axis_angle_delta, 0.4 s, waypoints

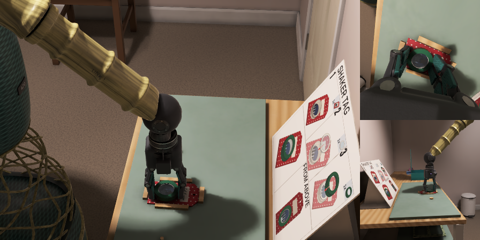R 684 -336 41, 0 1 -100, 99 14 0, 56. Camera 895 -1306 1092, -13 75 -65, 99 15 -3

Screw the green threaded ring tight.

position: -0.1 0.1 -0.1; rotation: -0.29 0.68 0.67 0.4; gripper: 4.7
